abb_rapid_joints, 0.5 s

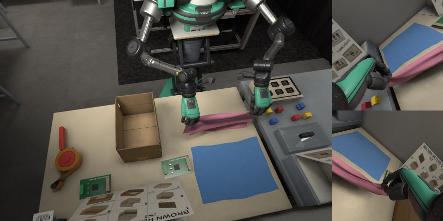R joints 53 33 -45 91 32 -77 38, 605 -166 945, 0 -1 -100, 100 0 0, 0, tips 18 48 121, 29 54 125, 3 52 123, -12 50 122, -27 52 109. L joints 66 36 -65 90 39 -73 50, 604 133 944, -1 1 -100, -100 0 1, 0, tips 15 -48 121, 23 -57 125, 4 -54 124, -12 -51 122, -28 -53 109. Torso joints 298. Base. Camera 983 -354 1711, -50 9 -86, 17 99 0
T_ROB_R: MoveAbsJ [52.6,32.7,-45.1,90.8,31.6,-77.3,37.9], vmax, fine, tool0;
T_ROB_R: g_MoveTo 0.0;
T_ROB_R: Set_thumb [17.9,48.1,121.3];
T_ROB_R: Set_index [29.4,53.9,124.8];
T_ROB_R: Set_middle [3.3,52.0,123.2];
T_ROB_R: Set_ring [-12.2,49.7,121.7];
T_ROB_R: Set_little [-27.4,51.7,109.3];
T_ROB_L: MoveAbsJ [65.9,35.5,-64.7,89.5,39.5,-72.8,49.6], vmax, fine, tool0;
T_ROB_L: g_MoveTo 0.0;
T_ROB_L: Set_thumb [14.9,-48.3,121.0];
T_ROB_L: Set_index [22.6,-57.2,125.4];
T_ROB_L: Set_middle [4.3,-54.4,124.5];
T_ROB_L: Set_ring [-12.4,-50.8,121.9];
T_ROB_L: Set_little [-27.8,-52.9,109.5];
Set_torso [298.1];
Set_base [0.0,0.0,0.0];

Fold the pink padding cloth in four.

T_ROB_R: MoveAbsJ [51.6,32.8,-45.4,90.8,30.9,-76.4,38.2], vmax, fine, tool0;
T_ROB_R: g_MoveTo 0.4;
T_ROB_R: Set_thumb [20.4,76.8,103.5];
T_ROB_R: Set_index [19.4,36.6,116.6];
T_ROB_R: Set_middle [4.4,44.7,119.6];
T_ROB_R: Set_ring [-12.3,50.5,121.7];
T_ROB_R: Set_little [-27.3,51.6,109.3];
T_ROB_L: MoveAbsJ [64.9,35.8,-65.0,89.8,38.7,-72.1,50.2], vmax, fine, tool0;
T_ROB_L: Set_thumb [20.7,-75.5,104.0];
T_ROB_L: Set_index [19.5,-35.5,115.1];
T_ROB_L: Set_middle [4.9,-45.4,120.2];
T_ROB_L: Set_ring [-12.4,-50.7,121.9];
T_ROB_L: Set_little [-27.9,-53.7,109.4];
